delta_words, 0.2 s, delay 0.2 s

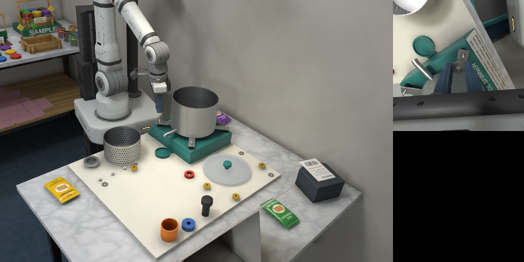R -84 711 1236, 5 100 1, -24 0 97, 20. Base. Camera 872, 5 55 84, 100 -9 0

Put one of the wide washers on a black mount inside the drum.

R right 2 down 16 away 13 tipaway 1 cw 16 tipright 2 close 5
